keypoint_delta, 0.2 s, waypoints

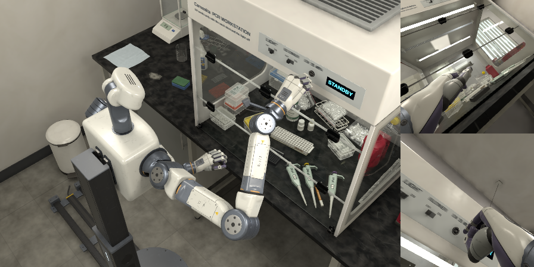R 309 938 1137, 72 31 63, 22 -95 21, 0, tips 21 44 80, 16 56 127, 6 43 74, -10 40 66, -22 38 59. L 42 1625 1353, 80 56 23, -54 83 -15, 0, tips 65 -96 80, 23 -80 104, 5 -84 111, -14 -79 105, -31 -68 91. Camera 2587, -3 72 70, 100 4 0

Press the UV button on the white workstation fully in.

R481500480500500499500500499t500500500i501493498m500500500r500500500l500500500 L500500500i500500500m500500500r500500500l500500500
